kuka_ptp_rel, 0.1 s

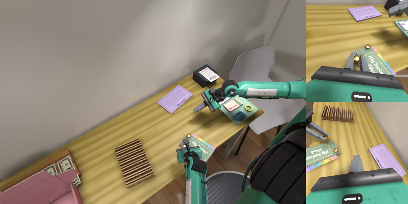R joints 15 27 -48 98 -129 41 -51, 512 -16 114, 33 70 -64, 94 -18 29, 0. L joints -13 34 -39 109 -7 -30 -148, 411 149 52, 67 -36 -65, -47 -88 1, 18. Torso joints 845. Base. Camera 134 478 983, 52 -31 -80, -59 -81 -6

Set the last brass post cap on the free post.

L: PTP_REL {A1 0.53, A2 -0.39, A3 -0.27, A4 -0.57, A5 0.04, A6 -0.02, A7 -0.07}
L: GRIP(0.0)
